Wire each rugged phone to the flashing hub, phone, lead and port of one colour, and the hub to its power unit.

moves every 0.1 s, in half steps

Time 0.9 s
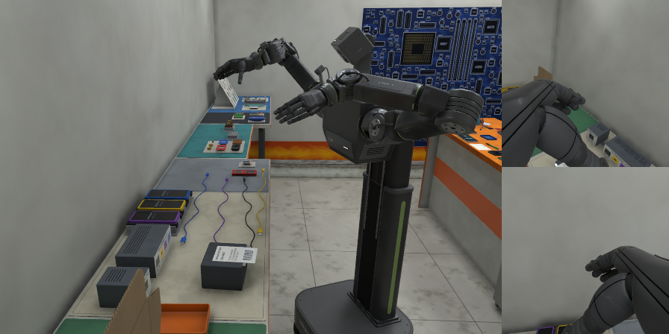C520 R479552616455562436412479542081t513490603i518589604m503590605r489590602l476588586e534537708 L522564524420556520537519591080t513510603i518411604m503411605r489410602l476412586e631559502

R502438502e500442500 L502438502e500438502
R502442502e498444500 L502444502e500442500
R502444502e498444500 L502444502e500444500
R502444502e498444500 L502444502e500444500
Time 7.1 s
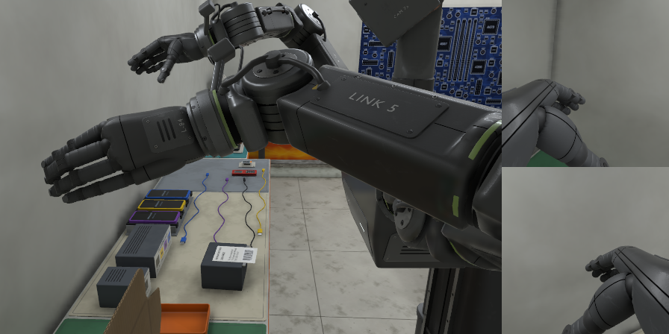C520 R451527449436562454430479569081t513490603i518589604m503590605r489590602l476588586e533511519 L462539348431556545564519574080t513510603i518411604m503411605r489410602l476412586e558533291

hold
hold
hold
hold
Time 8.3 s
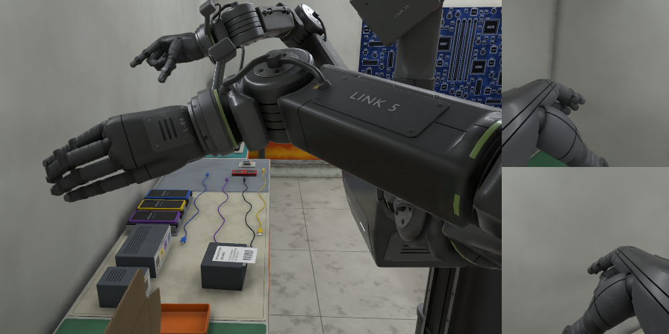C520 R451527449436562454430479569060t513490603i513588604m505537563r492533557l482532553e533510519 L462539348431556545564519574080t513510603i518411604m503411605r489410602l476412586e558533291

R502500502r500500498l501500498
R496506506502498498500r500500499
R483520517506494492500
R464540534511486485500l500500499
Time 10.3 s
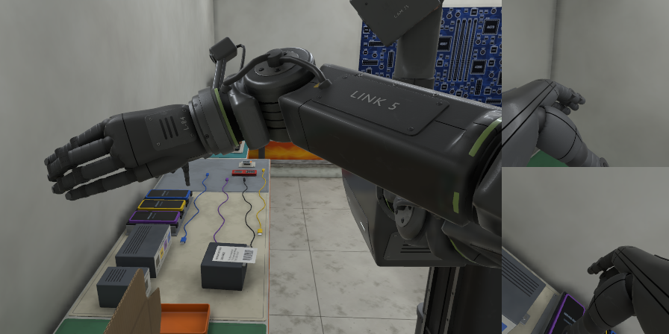C520 R439621542473596501404473501060t513489603i513588604m505537563r492534556l482532550e542558543 L462538349431556545564519574080t513510603i518411604m503411605r489410602l476412586e558533291

R509508514
hold
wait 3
R502498498
R504508500t500505501i500495501
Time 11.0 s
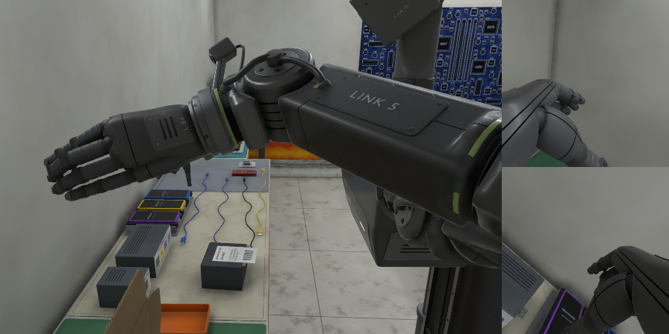C520 R439621543473596502404473501060t513489603i513587604m505537563r492534556l482532550e543558543 L462538349431556545564519574080t513510603i518411604m503411605r489410602l476412586e558533291

R508530502500500498500t500509500i500490496e494512500
R512560507498500496500t500511496i500488492e488522497 Le500500500
R515590511496500492500t500513489i500491489e478534493 Le498500500
R517608515493500486500t500512487i500491488e467540488
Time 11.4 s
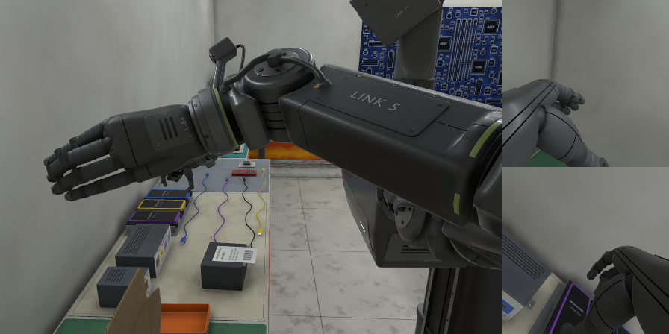C520 R441631544476597501403476501038t513504598i513573597m505537563r492534556l482532550e542561542 L462538348431556545564519574080t513510603i518411604m503411605r489410602l476412586e558533291

R517616517489500481500t500511490i500490493
R517610517486500475500t501511495i501489496
R513598515480500469500t501510498i501490499
R511592509480500469500t502512499i501495500
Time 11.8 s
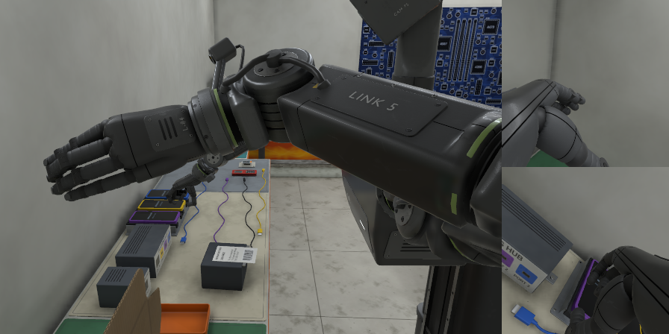C520 R443648547490599493401490502019t514517591i514560591m505537563r492534556l482532550e535568540 L462539349431556545564519574080t513510603i518411604m503411605r489410602l476412586e557533291

R508592506483500475500t501508500i501495500
R506592502487500483500t500504500i500499500
R506584500t499499499i501493498m500500499r500500499l500501499
R504566498t499495500i500499500m500499500r500501500l500501500
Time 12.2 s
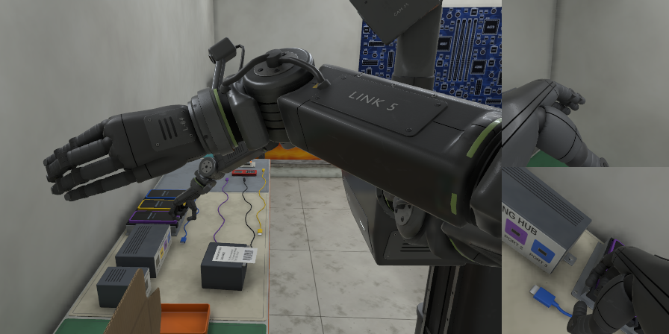C520 R444661547499599486400500502011t514522590i515555591m505537562r492534555l482533550e528579535 L462539349431557545564519574080t513510603i518411604m503411605r489410602l476412586e557533291

R504540498t500501500i500498501r500501500
Rt501508498i501493498m500500499r500500499l500500499
Rt501500500i500499500m500501500r500499500l500499500
Rt500502499i500498499
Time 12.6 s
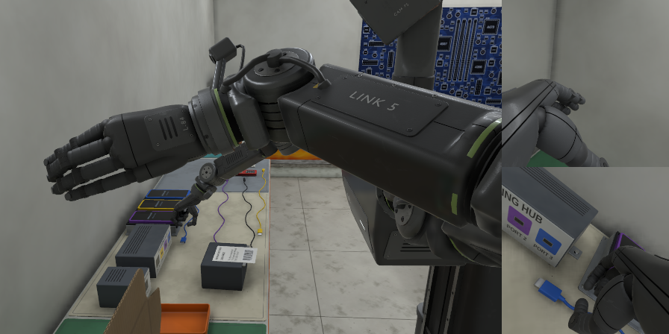C520 R444665547500599486400500503007t514524590i515552590m506537562r492534555l482533550e527583533 L462538349431556545564519574080t513510603i518411604m503411605r489410602l476412586e557533291

Rt500498501i499504501m500500501r500500501
Ri500502501
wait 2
R502496498
hold
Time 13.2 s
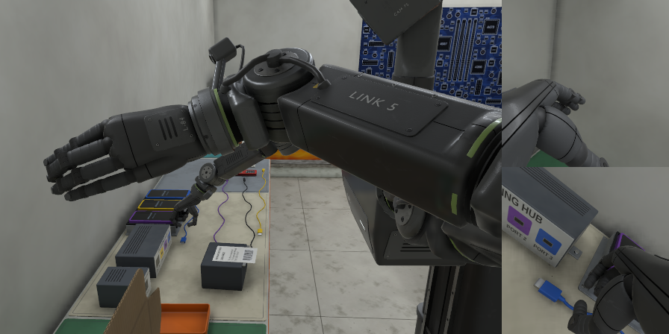C520 R444665547500599486400500503009t514524590i515555591m506537563r492534556l482532550e527583533 L462539349431556545564519574080t513510603i518411604m503411605r489410602l476412586e557533291

hold
hold
R502472500
R502446498
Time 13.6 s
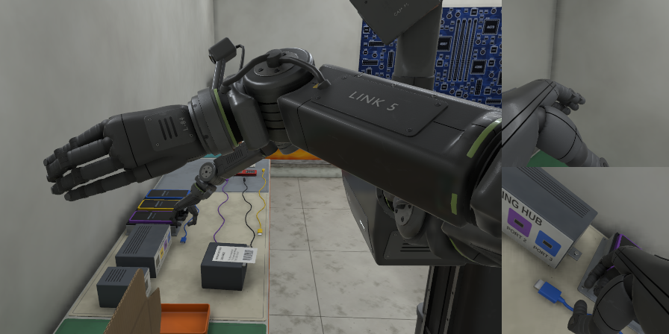C520 R444664547500599486400500503009t514524590i515555591m506537563r492534556l482532550e527582533 L462539349431556545564519574080t513510603i518411604m503411605r489410602l476412586e557533291

R506416494504502506500e532428534
R509404485507506512500
R513416479509508516500
R513440477509508517500
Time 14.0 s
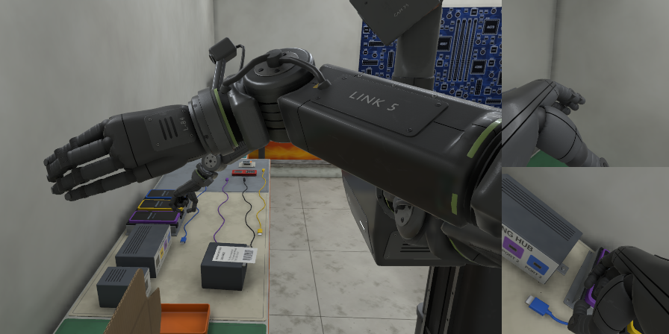C520 R445651546494599490400494505009t514524590i515555591m506537563r492534556l482532550e532571538 L462538349431556545564519574080t513510603i518411604m503411605r489410602l476412586e557533291

R511458477507508518500
R511468477505508518500
R510472473505508516500
R514474465505508518500
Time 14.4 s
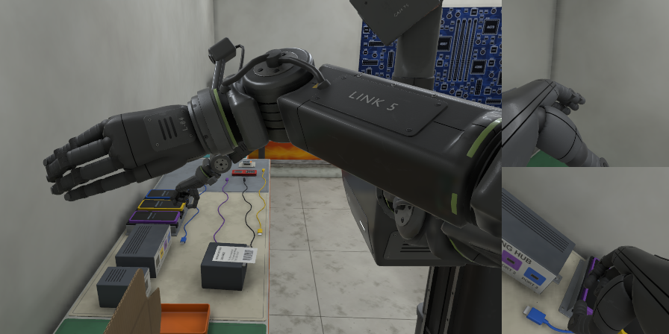C520 R446646543485599495402485509009t514524590i515555591m506537563r492534556l482532550e537564541 L462539349431556545564519574080t513510603i518411604m503411605r489410602l476412586e557533291

R516472459507512522500
R516468461510514525500
R517454451510522527500
R520440433506530528500
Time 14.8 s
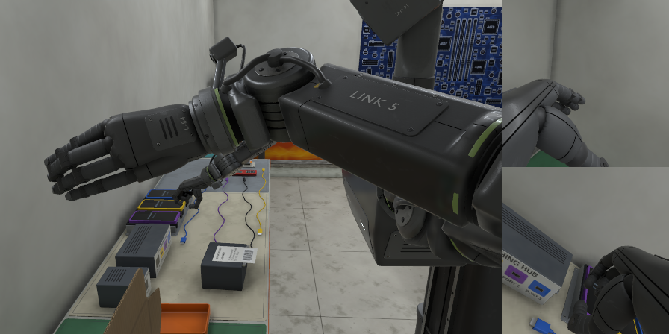C520 R448641536474597501405474516009t514524590i515555591m506537563r492534556l482532550e545568543 L462538349431556545564519574080t513510603i518411604m503411605r489410602l476412586e557533291

R523428415506536530500
R525424406506540532500
R527428408508538534500
R525438414510536533500
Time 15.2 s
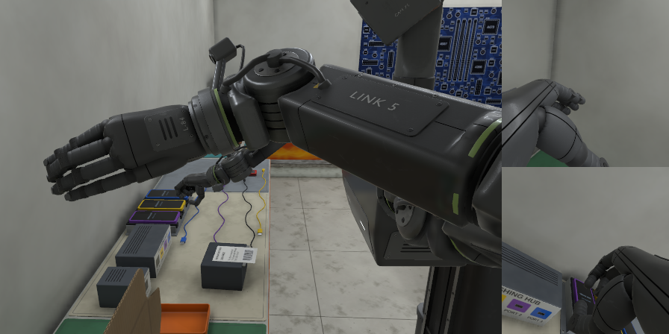C520 R452630523460591511415459533009t514524590i515555591m506537563r492534556l482532550e549568544 L462539348431556545564519574080t513510603i518411604m503411605r489410602l476412586e557533291

R524450426510530529500
R519462441510524525500
R514476461507516518500
R509488477
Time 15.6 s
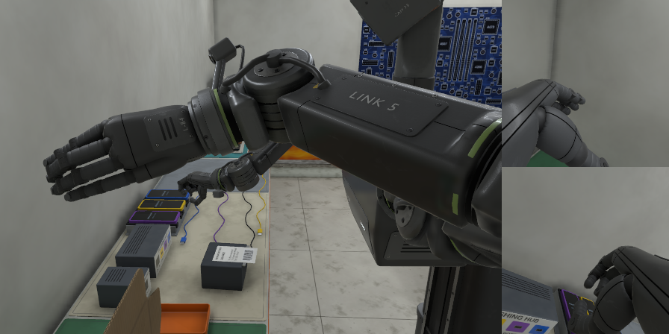C520 R454624514450584520426447541009t514524590i515555591m506537563r492534556l482532550e546570543 L462539348431556545564519574080t513510603i518411604m503411605r489410602l476412586e557533291

hold
R504498496
hold
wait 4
R502502500
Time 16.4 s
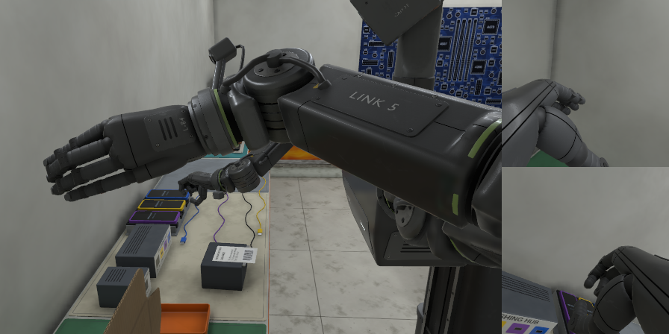C520 R454624513450584521427446541009t514524590i515555591m506537563r492534556l482532550e545571542 L462539348431556545564519574080t513510603i518411604m503411605r489410602l476412586e557533291

hold
hold
hold
hold
B500498500
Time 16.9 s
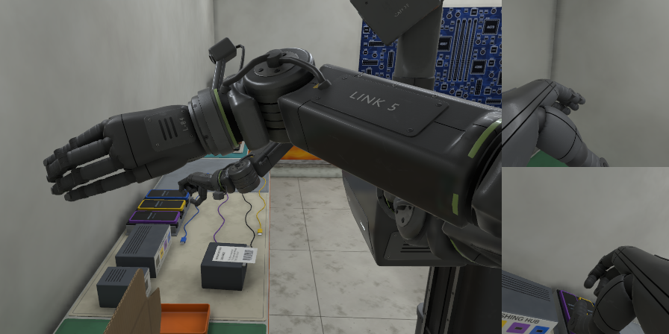C520 R454624513450584521427446541009t514524590i515555591m506537563r492534556l482532550e545571542 L462539348431556545564519574080t513510603i518411604m503411605r489410602l476412586e557533291

B500490497
B499476493
B499465489
B499464489
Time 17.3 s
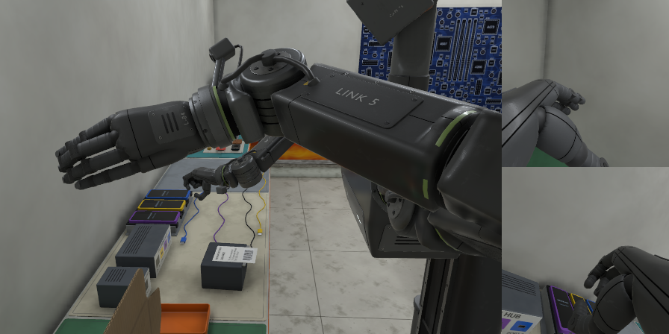C520 R457624525450584523428446543009t514524590i515555591m506537563r492534556l482532550e547571551 L461539360432556547566519573080t513510603i518411604m503411605r489410602l476412586e556532300

B500473492
R502498498
hold
hold
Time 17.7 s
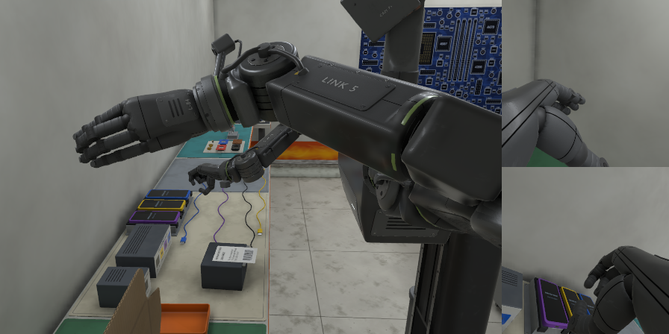C520 R458625533450584523428446544009t514524590i515555591m506537563r492534556l482532550e549571559 L460539368432557547566519572080t513510603i518411604m503411605r489410602l476412586e554534307

hold
hold
hold
R503502510
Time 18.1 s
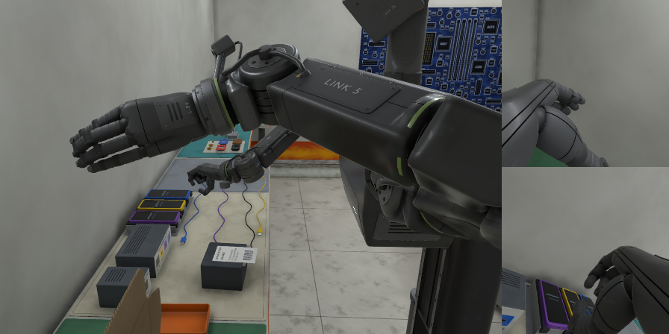C520 R458625533450584523428446544009t514524590i515555591m506537563r492534556l482532550e549571558 L461538367432557547566519572080t513510603i518411604m503411605r489410602l476412586e554533307

hold
hold
hold
hold
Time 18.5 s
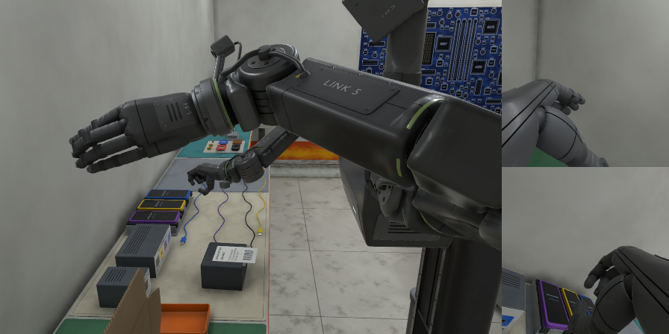C520 R458624532450584523428446544009t514524590i515555591m506537563r492534556l482532550e549571558 L461539366432556547566519572080t513510603i518411604m503411605r489410602l476412586e554533307

hold
R500510508498494494500t500499500i499502500
R499520512495488486500t499493500i499507500
R497536518493482476500t499488501i498512500
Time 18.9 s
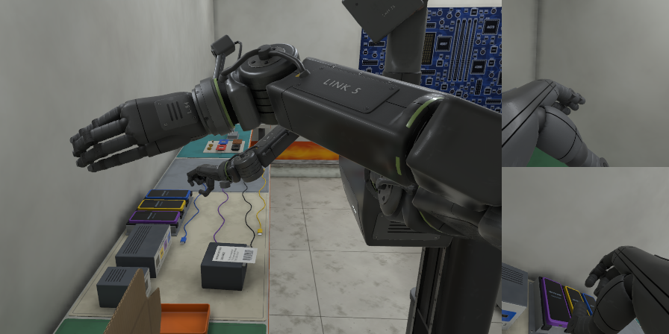C520 R458626533453586520425449542015t514520590i514558592m506537563r492534556l482532550e550570558 L461539367432556547566519572080t513510603i518411604m503411605r489410602l476412586e554533307

R495548524492476470500t498486503i498516503
R496560530492470466500t499484509i499518510
R496572532492466464500t499484512i499518513
R496584534494464464500t502481510i500514509
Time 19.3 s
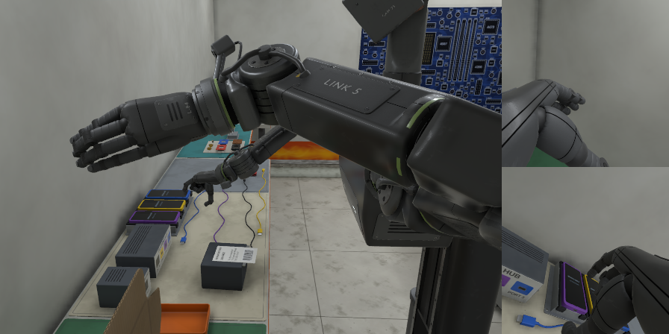C520 R457636537467594510411465531046t513501601i512582604m506537563r492534556l482532550e551569559 L461539367432556547566519572080t513510603i518411604m503411605r489410602l476412586e554533307

R494592534494464466500t501487505i501508503
R494592530492466464500t500493501i501504500
R494586528490470463500t499497499i501503499
R493578524486474461500
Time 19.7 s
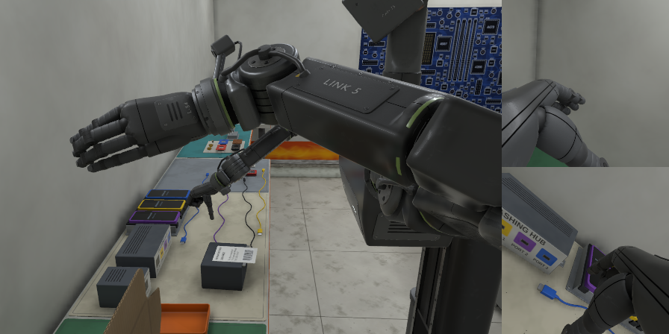C520 R456651542485599502402485515059t513490604i513587605m506537563r492534556l482532550e548571558 L461539367432556547566519572080t513510603i518411604m503411605r489410602l476412586e554533307

R493570522486478463500e435500482
R495558516488482469500e433494480
R495542514493486476500
R497524510495492484500
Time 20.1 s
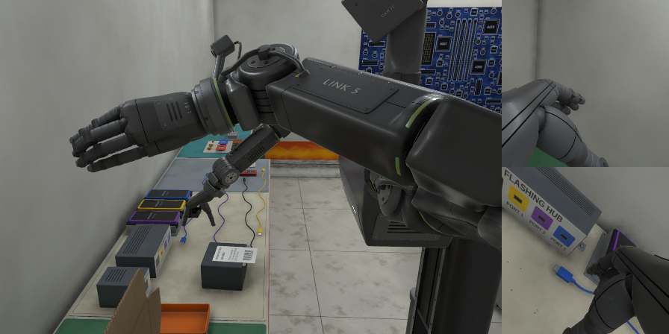C520 R456661544502600495400503506060t513489603i513587605m506537563r492534556l482532550e538571555 L460539367432556547566519572080t513510603i518411604m503411605r489410602l476412586e554533307

hold
hold
hold
hold
hold
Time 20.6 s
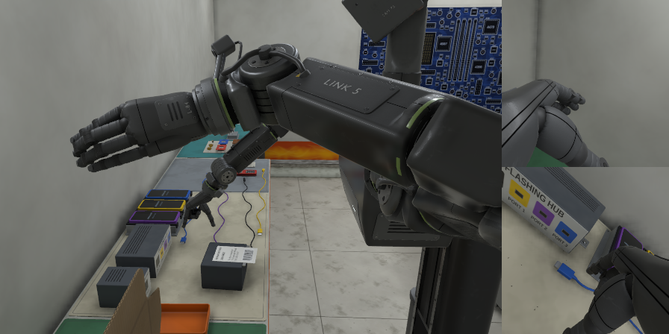C520 R456661545505600494400505505060t513489603i513587605m506537563r492534556l482532550e536571554 L461539367432556547566519572080t513510603i518411604m503411605r489410602l476412586e554533307

hold
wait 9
R491510484
R482522473
R478536469
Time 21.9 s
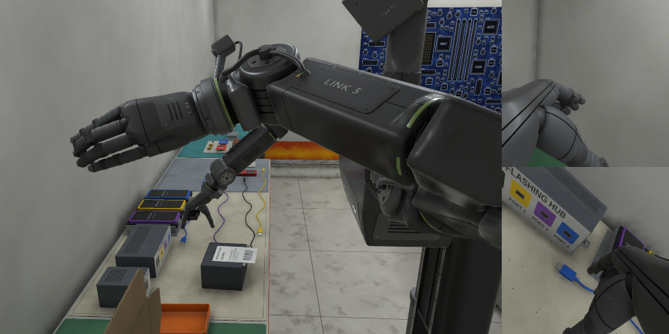C520 R455663543505600494400505505060t513489603i513588604m506537563r492534556l482532550e534572553 L461538367432556547566519572080t513510603i518411604m503411605r489410602l476412586e554533307

R483542475
R491540483
R499534490
R510520497
